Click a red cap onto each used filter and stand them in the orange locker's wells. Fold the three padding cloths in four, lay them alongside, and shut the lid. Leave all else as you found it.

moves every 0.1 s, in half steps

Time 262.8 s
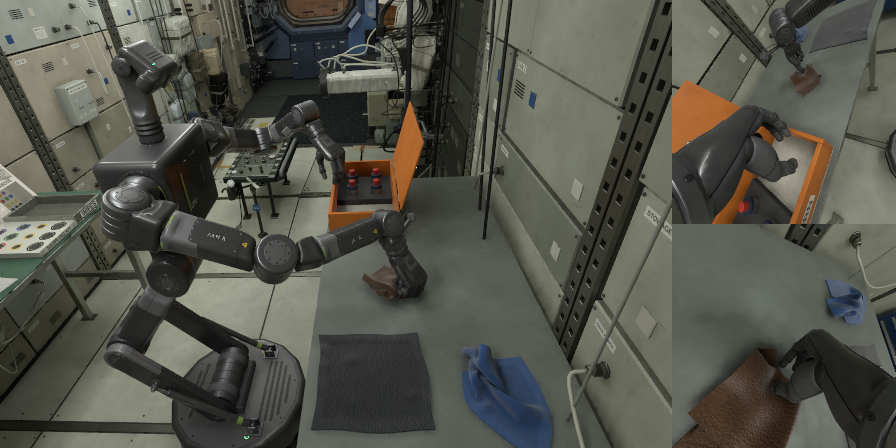C533 R537693455483597515574523436012t515526625i515562625m506544574r491540566l479539560e457637424 L486646543501600499428501569036t515478624i524428625m506428625r490460566l479461560e420636607

Rt500503499i500495500
Ri500495500
R498506496i500495500
Ri501495500
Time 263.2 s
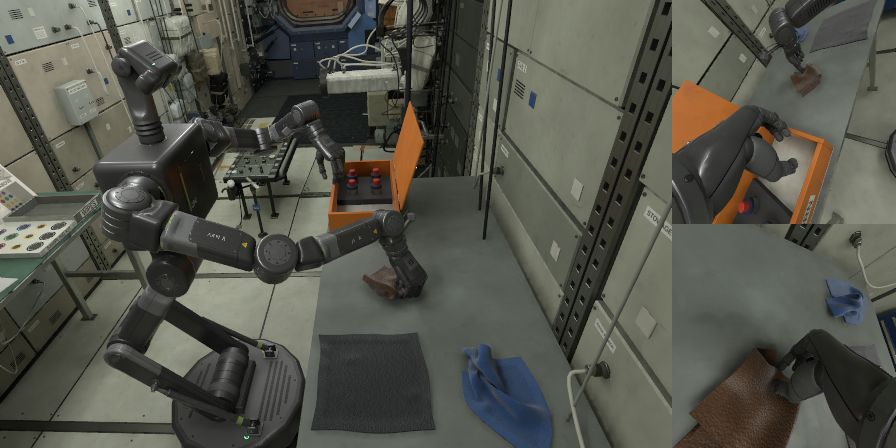C533 R537693455483597515574523436008t515527625i516556626m506544574r491540566l479539560e457637424 L486646543501600499428501569036t515478624i524428625m506428625r490460566l479461560e420636607

Rt500502500i501495500
Ri501495500
Ri501494499
Rt500504499i500496499
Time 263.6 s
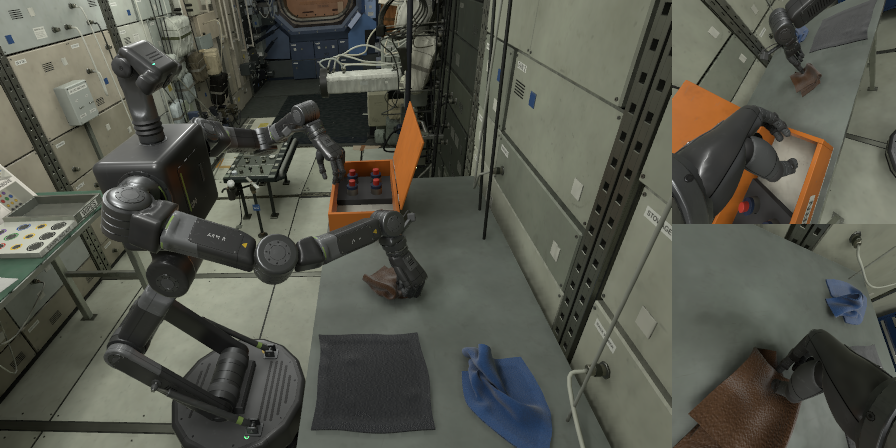C533 R537693454483597515574523436006t515527625i517551625m506544574r491540566l479539560e457637424 L486646543501600499428501569036t515478624i524428625m506428625r490460566l479461560e420636607

R498506498t500509498i500494498m500500499r499500499l500500499
Rt501513497i502490496m500500497r500500497l500500497
Rt501514497i502489496
Rt501513497m500500497r500500497l501500497
Rm500500497r500500497l501501498
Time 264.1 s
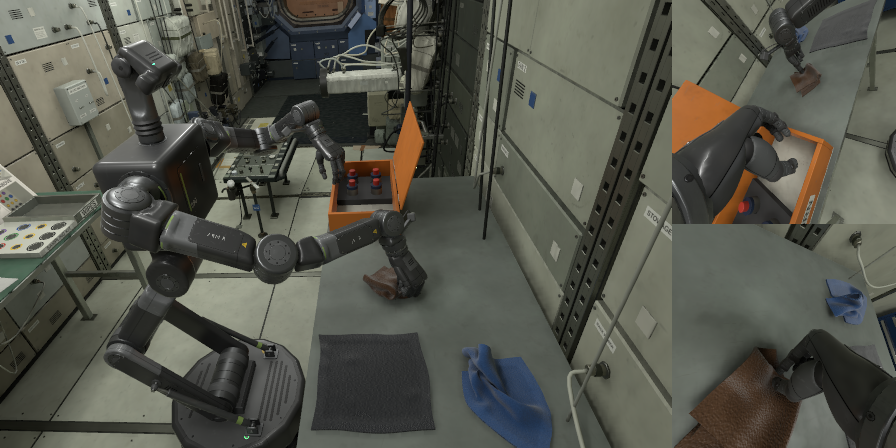C533 R537693455483597515574523436001t515530624i518547624m506544571r490540563l479539557e457637424 L486646543501600499428501569036t515478624i524428625m506428625r490460566l479461560e420636607

Rt501514497i502490496m500500497r500500497l501501498
Rm500500497r500500497l500500498
Rt500515497m500500497r500500497l500500498
Rt500515496m500500497l500500498
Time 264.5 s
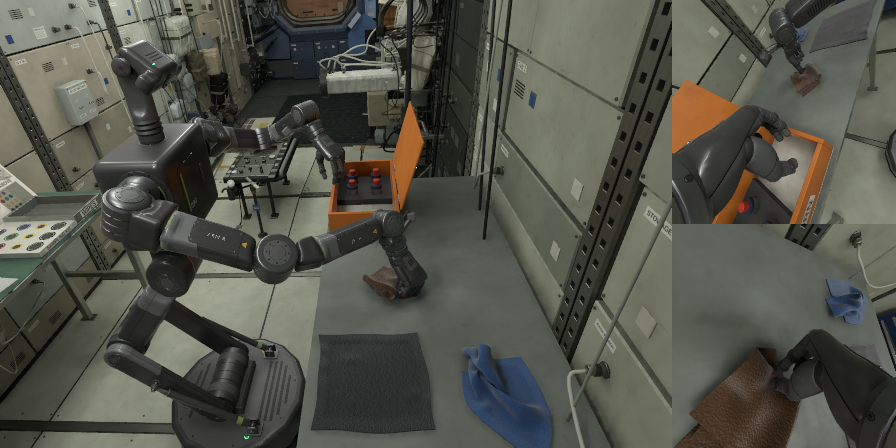C533 R537693454483597515574523436000t516530625i520547624m506544567r491540560l479540554e457637424 L486646543501600499428501569036t515478624i524428625m506428625r490460566l479461560e420636607

Ri499490495m500500497r500501498l500501498
Rt500515496i499489495m500500497l500501498
Rr499501498
Rm500501498r499501499l500501499
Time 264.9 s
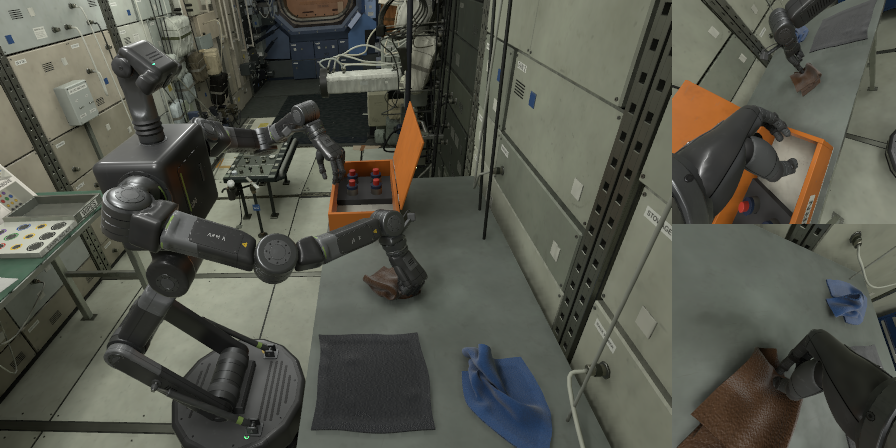C533 R537693455483597515574523436000t514531625i517548625m506544563r490541557l478541551e457637424 L486646543501600499428501569036t515478624i524428625m506428625r490460566l479461560e420636607

Rt502516495i503486494
Rt502520494i503483492r500502499
R498504496i503482492
hold
Rt502521493
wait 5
R498500498
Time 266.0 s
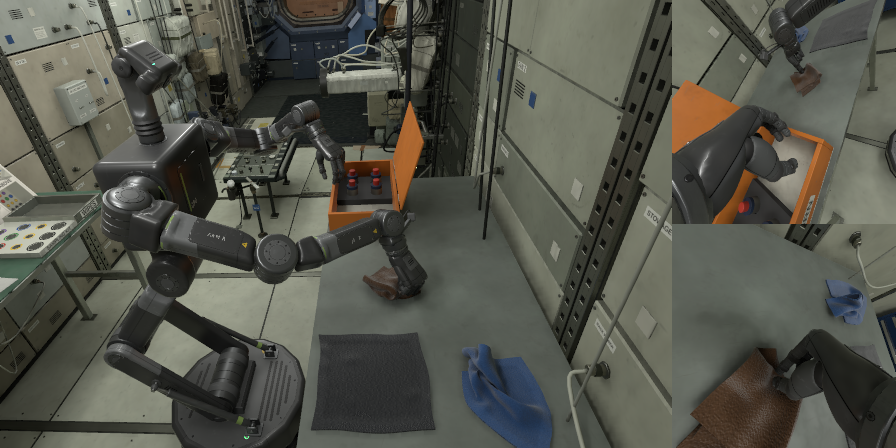C533 R537693455483597515574523436000t515531625i518547624m506545563r490543556l478542551e457637424 L486646543501600499428501569036t515478624i524428625m506428625r490460566l479461560e420636607

R498496496
R498492496
R498486498
R498480500
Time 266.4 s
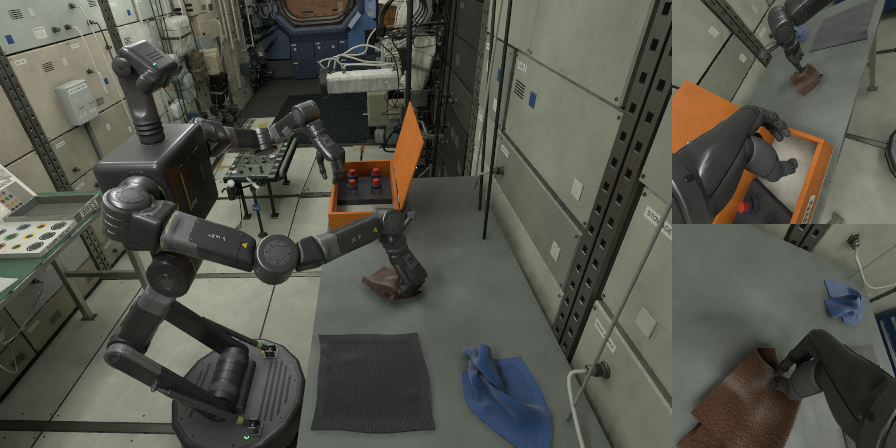C533 R537691454483597515574523436000t515531625i518547624m506545563r490543556l478542551e457637423 L486646543501600499428501569036t515478624i524428625m506428625r490460566l479461560e420636607

R496478500498500496500
R494478502494500494500
R492478504492498492500
R492476504492498490500
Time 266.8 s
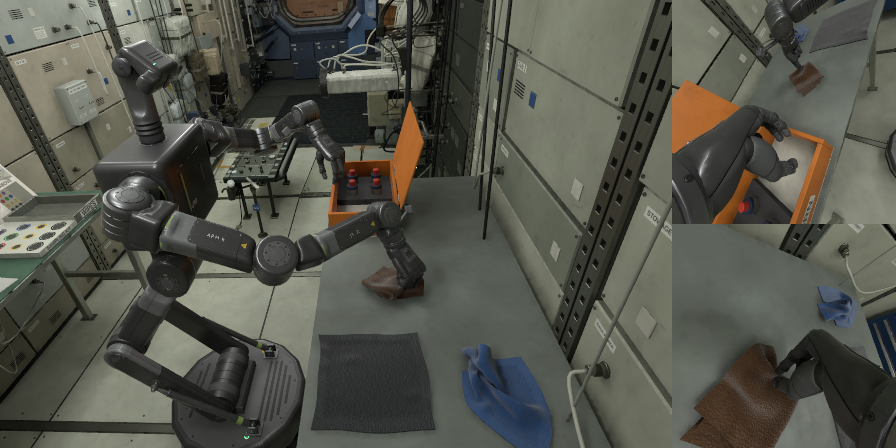C533 R537687455486598512575518436000t514532625i518547624m506545563r490543556l478542551e457636422 L486646543501600499428501569036t515478624i524428625m506428625r490460566l479461560e420636607

R492478504494500490500
R492480502494500492500
R492482502494500494500
R494486502496500496500
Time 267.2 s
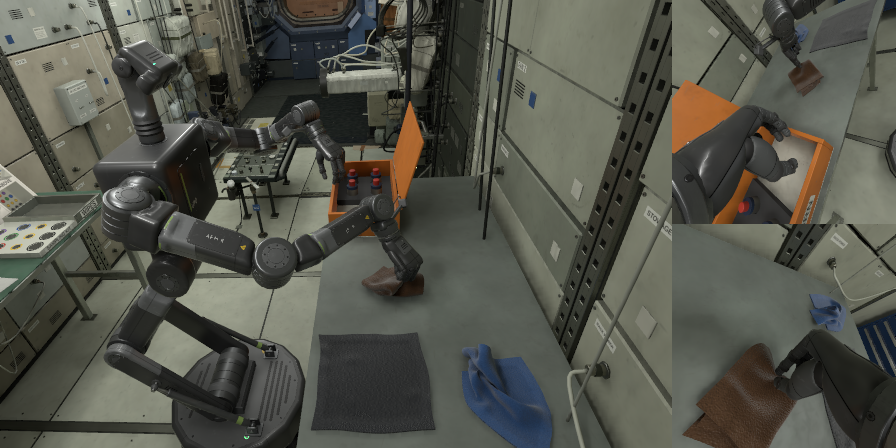C533 R536683456492599507576511435000t513532625i518546624m506545563r490543556l478542551e457636420 L486646543501600499428501569036t515478624i524428625m506428625r490460566l479461560e420636607

R496490502498500496500
R496494500498500498500
hold
hold
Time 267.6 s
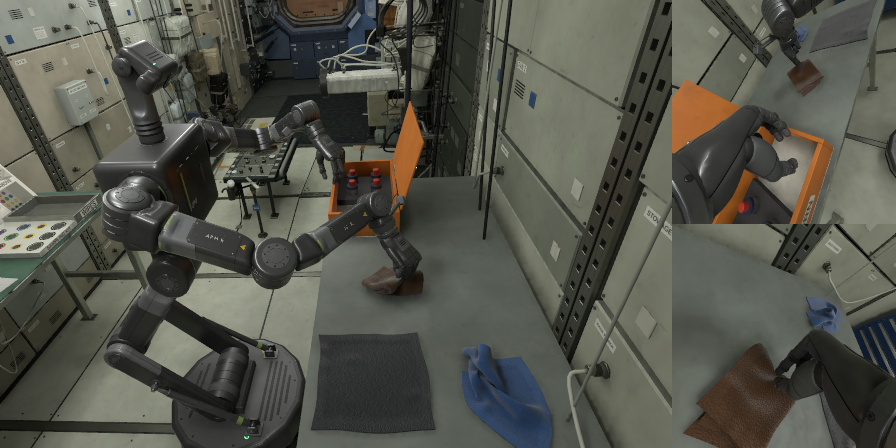C533 R535681456493600505576509435000t513532625i518546624m506545563r490543556l478542551e457636420 L486646543501600499428501569036t515478624i524428625m506428625r490460566l479461560e420636607

hold
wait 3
R496496500500498498500
R490488504500494498500
R484478509498492496500
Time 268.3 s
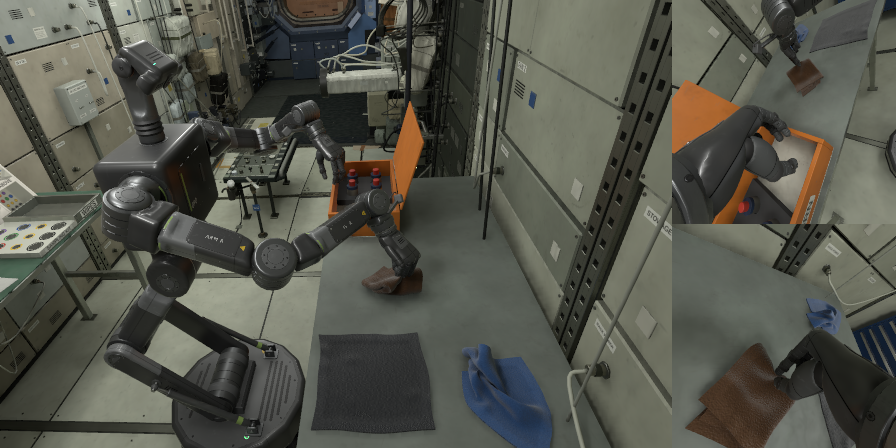C533 R534679457494600505577508437000t513532625i518546624m506545563r490543556l478542551e457636419 L486646543501600499428501569036t515478624i524428625m506428625r490460566l479461560e420636607

R480470511498490496500
R478464513498488496500
R477460515498486496500
R475458519498484494500
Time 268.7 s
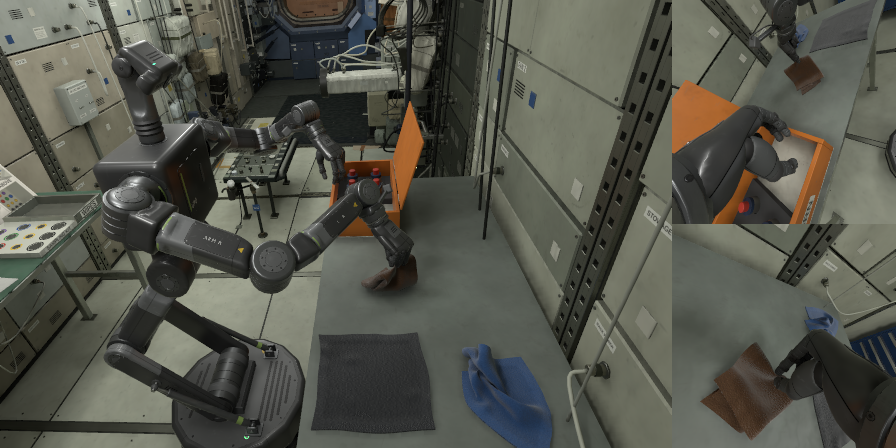C533 R530672460497600503582504444000t513532625i518546624m506545563r490543556l478542551e457636416 L486646543501600499428501569036t515478624i524428625m506428625r490460566l479461560e420636607

R473458517498484494500e503484482
R471462515496484496500
R469464515498484496500
R470470513498482498500
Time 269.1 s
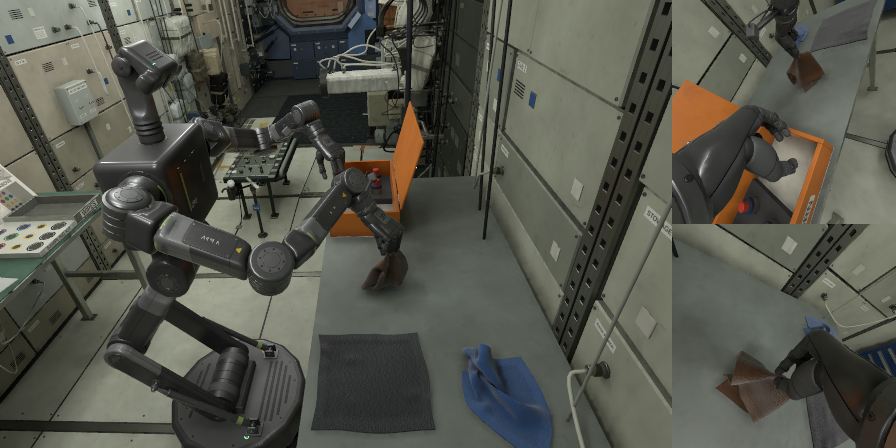C533 R525664463500600500588500453000t513532625i518546624m506545563r490543556l478542551e457634412 L486646543501600499428501569036t515478624i524428625m506428625r490460566l479461560e420636607

R470474509500478498500
R468478509500476500500
R466480507500476500500
R466480507500476500500
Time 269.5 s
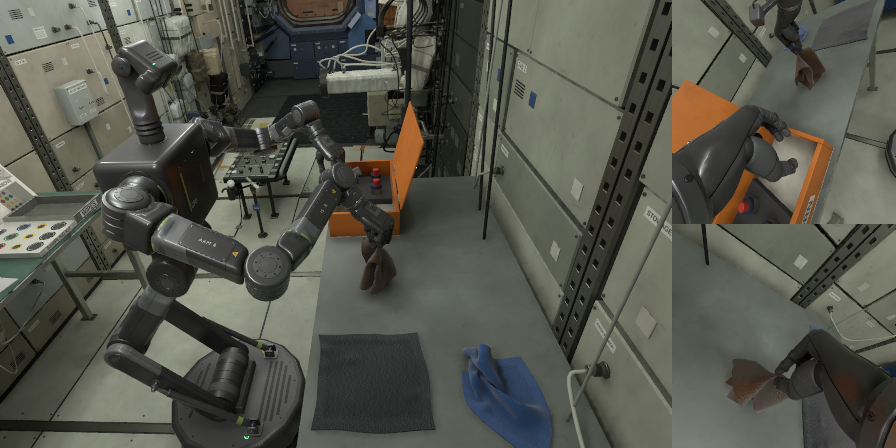C533 R519660465501600500595499468000t513532625i518546624m506545563r490543556l478542551e456634408 L486646543501600499428501569036t515478624i524428625m506428625r490460566l479461560e420636607

R466482507500476500500
R466484507500476502500
R466484507500476502500
R468484507502478500500
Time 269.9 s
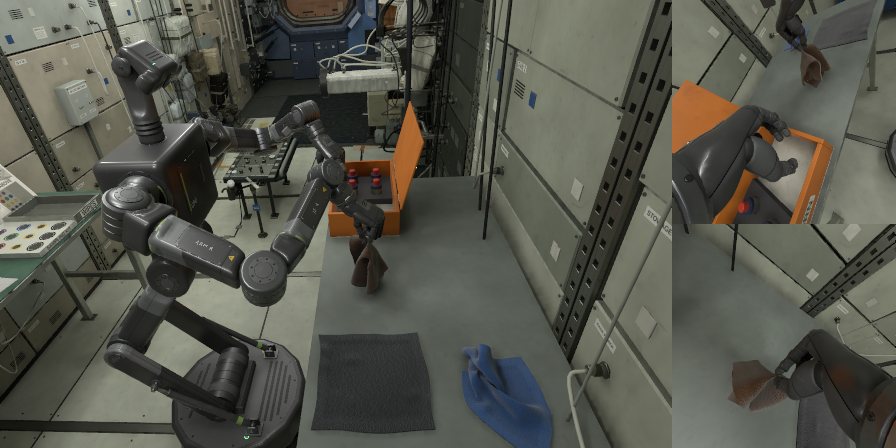C533 R513656467500600500599500483000t513532625i518546624m506545563r490543556l478542551e455634404 L486646543501600499428501569036t515478624i524428625m506428625r490460566l479461560e420636607

R470484505502480500500
R476488503500484500500
R482492503500488500500
R490496502
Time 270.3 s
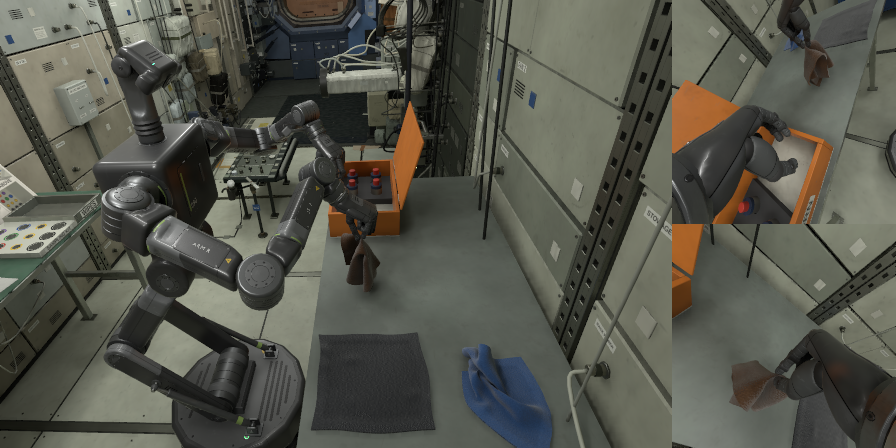C533 R509654468501600500600499494000t513532625i518546624m506545563r490543556l478542551e454633401 L486646543501600499428501569036t515478624i524428625m506428625r490460566l479461560e420636607

hold
hold
hold
hold
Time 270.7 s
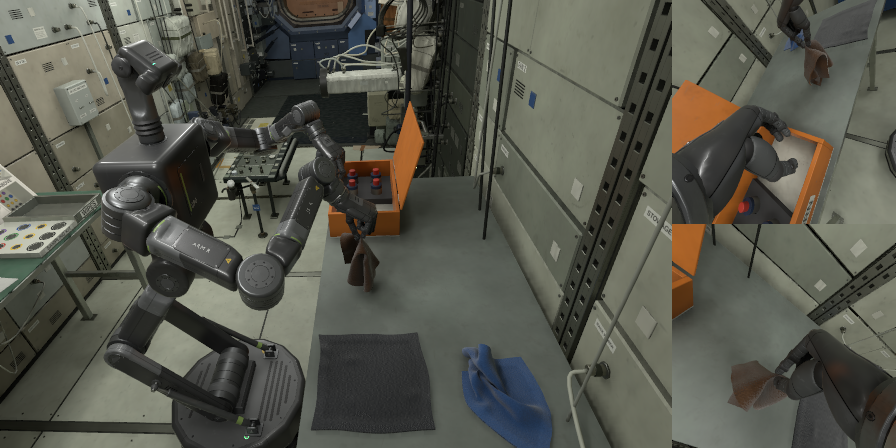C533 R509654468500600500600500494000t513532625i518546624m506545563r490543556l478542551e454633401 L486646543501600499428501569036t515478624i524428625m506428625r490460566l479461560e420636607

hold
hold
hold
hold
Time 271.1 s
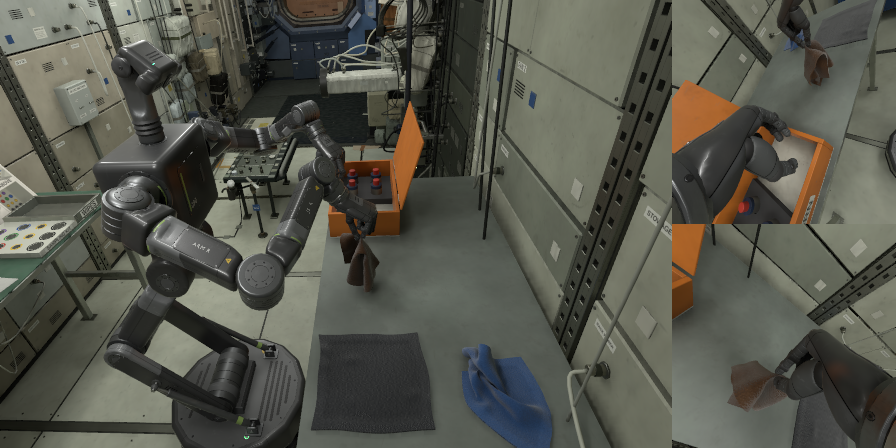C533 R509654468500600500600500494000t513532625i518546624m506545563r490543556l478542551e454633401 L486646543501600499428501569036t515478624i524428625m506428625r490460566l479461560e420636607

hold
hold
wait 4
Lm500501500
Lt500506501i499493502m499508496
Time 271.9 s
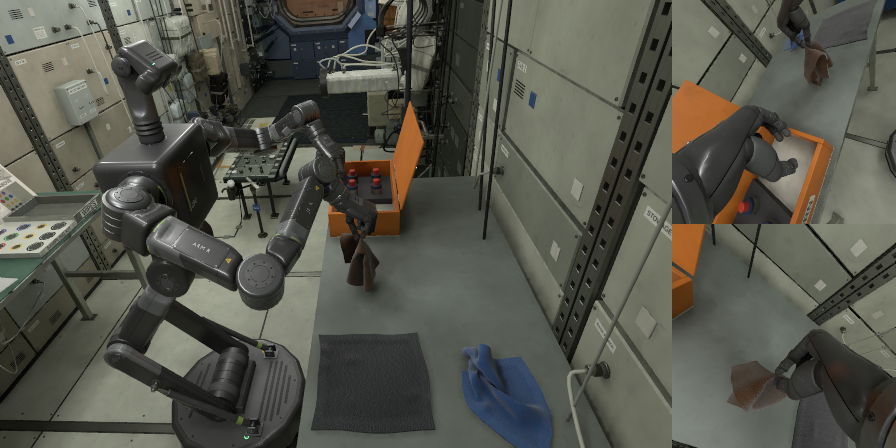C533 R509654468500600500600500494000t513532625i518546624m506545563r490543556l478542551e454633401 L486646543501600499428501569036t515479624i524427625m506428625r490460566l479461560e420636607

Lt500517502i496481502m499521482
Lt500527500i495475500m499525465
Lt501523498i494479497m500519459
Lt501518496i495485496
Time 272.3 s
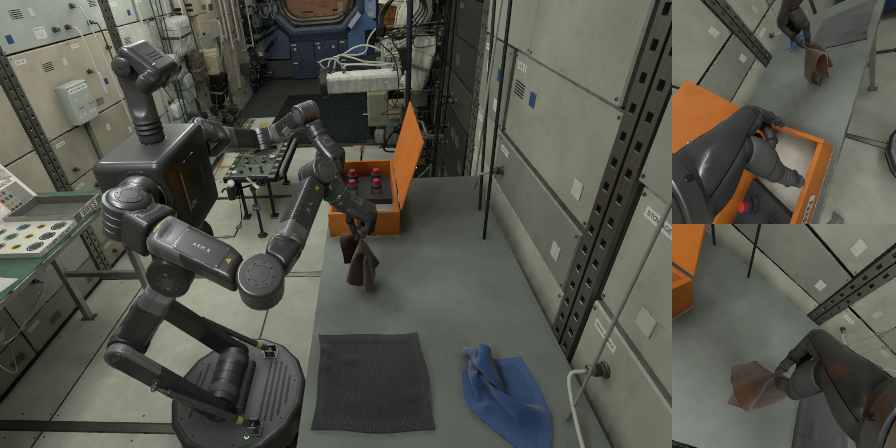C533 R509654468500600500600500494000t513532625i518546624m506545563r490543556l478542551e454633401 L486646543501600499428501569062t515505625i518401626m505456585r490460566l479461560e420636607

Lt500509498m501502485
Lm501500493
hold
hold
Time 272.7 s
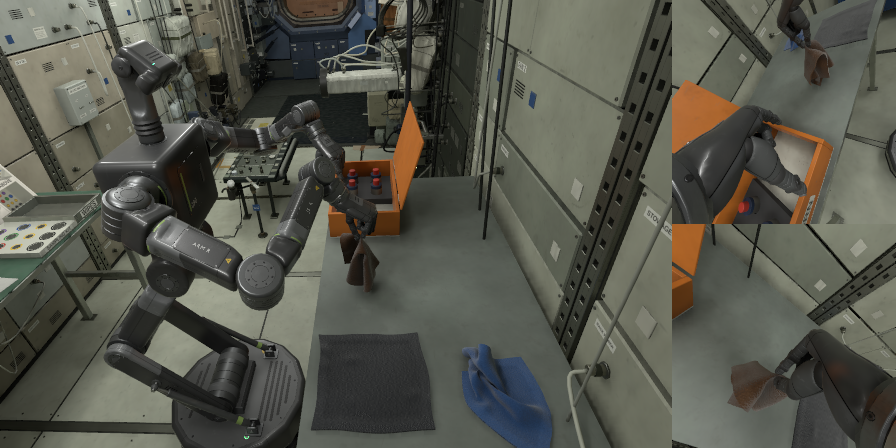C533 R509654468500600500600500494000t513532625i518546624m506545563r490543556l478542551e454633401 L486646543501600499428501569071t515512623i515395624m506456574r490460566l479461560e420636607

hold
hold
Lt500497501i500502501
R498498496500502500500 L502504492496496502500t500490501i500512502
R498496494500504500500 L505506484492494504500t500485501i500518502
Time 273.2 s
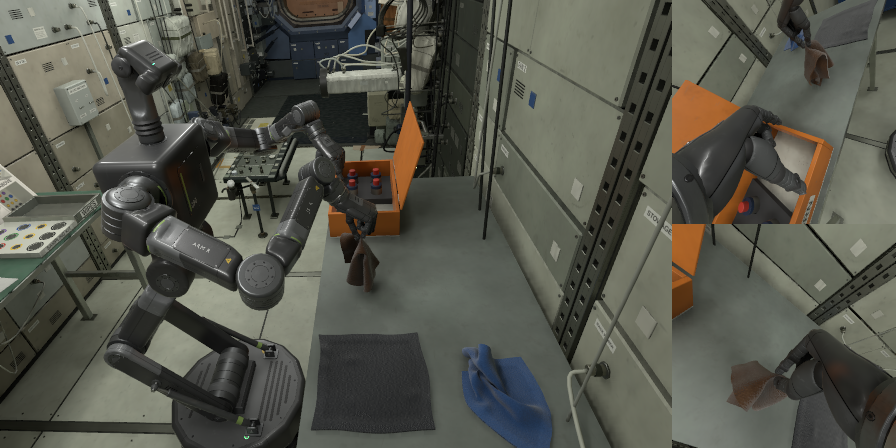C533 R509653468500600500600500493000t513532625i518546624m506545563r490543556l478542551e454633401 L486646542500600499427501568066t515508624i515398625m506456574r490460566l479461560e420636607

R498490494500508500500 L509510474484490507500t500487500
R498488494500510500500 L513510465480486507500t500489500i500510500
R500486492500512500500 L514514459476482509500t500488500i500510500
R500484490500514500500e508484506 L516516455474482511500t500486500i500510500
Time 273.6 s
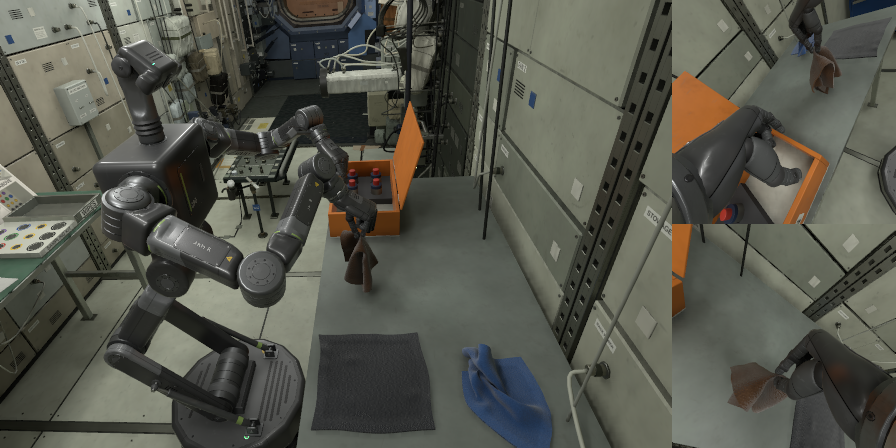C533 R509651467500600500599500487000t513532625i518546624m506545563r490543556l478542551e455632402 L488648536496599486421505561040t515492624i516417626m506456574r490460566l479461560e422641604

R498484490500516500500e508482506 L518516455472480513500t500497500i499500500
R498482490500516500500 L518516455472480513500t500491499i500507499m500500499r500500499l500500498
R498484490500516500500 L516516453472480511500t500499500i500504500m499500500r500499500l501500500
R500484490500514500500 L516518453472480511500t500497500r500500501
